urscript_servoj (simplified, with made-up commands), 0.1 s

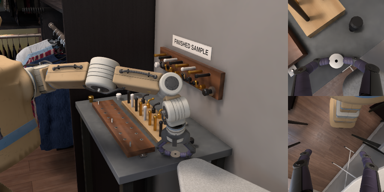R joints 162 5 -117 89 -77 68 75, 324 -123 1105, 0 0 -100, 0 100 0, 126, tips 0 -74 146, 0 74 147. L joints 110 -3 124 49 63 55 62, 493 451 860, -17 35 -92, 90 43 0, 28, tips 0 24 130, 0 -21 130. Torso joints 381. Base. Camera 919 -323 1423, -55 75 -36, 81 59 1
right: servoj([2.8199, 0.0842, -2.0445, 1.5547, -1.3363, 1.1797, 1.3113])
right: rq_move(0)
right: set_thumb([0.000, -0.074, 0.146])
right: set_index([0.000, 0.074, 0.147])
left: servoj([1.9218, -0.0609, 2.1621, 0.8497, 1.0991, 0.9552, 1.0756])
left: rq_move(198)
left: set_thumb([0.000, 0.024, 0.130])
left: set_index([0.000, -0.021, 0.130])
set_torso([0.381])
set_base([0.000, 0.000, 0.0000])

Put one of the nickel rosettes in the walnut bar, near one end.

right: servoj([2.8201, 0.0839, -2.0453, 1.5539, -1.3362, 1.1801, 1.3106])
left: servoj([1.8943, -0.0722, 2.1826, 0.8016, 1.0631, 1.0368, 1.0972])
left: rq_move(227)
left: set_thumb([0.000, 0.018, 0.128])
left: set_index([0.000, -0.012, 0.126])
set_base([0.000, 0.000, -0.0002])
